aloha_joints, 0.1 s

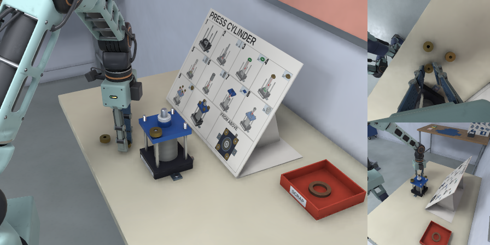R joints -30 32 32 105 -22 49 -84, 303 391 824, 0 0 -100, 40 92 0, 27. Torso joints 246. Base. Camera 256 -566 1474, 17 83 -54, 98 -21 -1
[-0.522, 0.558, 0.558, 1.840, -0.376, 0.851, -1.468, 0.19, 0.246, 0.000, 0.000, 0.000]

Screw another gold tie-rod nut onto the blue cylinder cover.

[-0.521, 0.554, 0.560, 1.840, -0.373, 0.855, -1.469, 0.00, 0.246, 0.000, 0.000, 0.000]
